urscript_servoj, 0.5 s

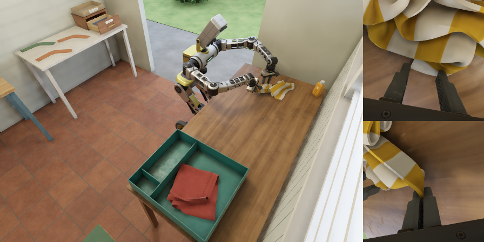R joints 86 19 -83 78 -86 63 58, 539 43 38, 16 52 -84, 2 -85 -53, 3. L joints 103 27 -107 64 -75 85 -3, 564 193 34, -1 0 -100, -61 -79 1, 39. Torso joints 233. Base. Camera 942 -1356 1180, -45 50 -74, 78 62 -5
servoj([1.5015, 0.3298, -1.4465, 1.3569, -1.5037, 1.0932, 1.0174]) # right
rq_move(248) # right
servoj([1.7906, 0.4751, -1.8640, 1.1187, -1.3033, 1.4902, -0.0520]) # left
rq_move(164) # left
set_torso([0.233])
set_base([0.000, 0.000, 0.0000])

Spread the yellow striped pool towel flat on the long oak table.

servoj([1.4997, 0.3316, -1.4441, 1.3570, -1.4977, 1.0940, 1.0187]) # right
rq_move(254) # right
servoj([1.7827, 0.4771, -1.8666, 1.1427, -1.3104, 1.4741, -0.0353]) # left
set_base([0.000, 0.000, 0.0003])
